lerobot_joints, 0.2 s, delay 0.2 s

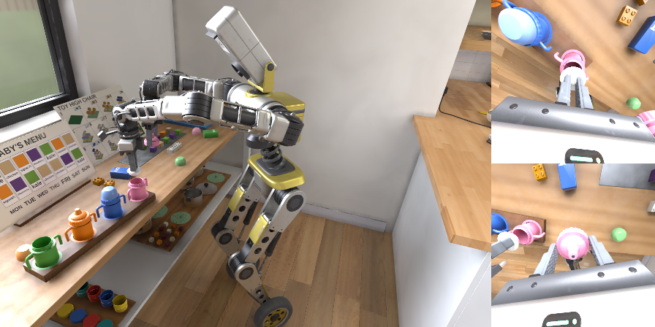R joints 92 47 -82 112 90 -97 93, 420 -179 191, 9 -2 -100, -46 -89 -3, 58. L joints 108 -7 -122 55 126 -75 31, 514 -47 155, 0 0 -100, -37 -93 0, 10. Torso joints 390. Base. Camera 594 1018 734, -39 -78 -48, -90 43 4
{"right_j1.pos": 92.3, "right_j2.pos": 47.1, "right_j3.pos": -82.1, "right_j4.pos": 112.4, "right_j5.pos": 90.1, "right_j6.pos": -97.1, "right_j7.pos": 92.6, "right_grip.pos": 53, "left_j1.pos": 108.5, "left_j2.pos": -7.4, "left_j3.pos": -121.5, "left_j4.pos": 55.4, "left_j5.pos": 125.6, "left_j6.pos": -75.1, "left_j7.pos": 31.0, "left_grip.pos": 9, "t1.pos": 390.2, "forward.pos": 0.0, "left.pos": 0.0, "turn_left.pos": 0.0}

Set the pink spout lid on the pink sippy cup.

{"right_j1.pos": 92.3, "right_j2.pos": 47.1, "right_j3.pos": -82.1, "right_j4.pos": 112.4, "right_j5.pos": 90.0, "right_j6.pos": -97.0, "right_j7.pos": 92.6, "right_grip.pos": 48, "left_j1.pos": 107.4, "left_j2.pos": -7.3, "left_j3.pos": -121.8, "left_j4.pos": 55.7, "left_j5.pos": 124.8, "left_j6.pos": -74.0, "left_j7.pos": 31.1, "left_grip.pos": 0, "t1.pos": 390.8, "forward.pos": -0.2, "left.pos": 0.0, "turn_left.pos": 0.0}
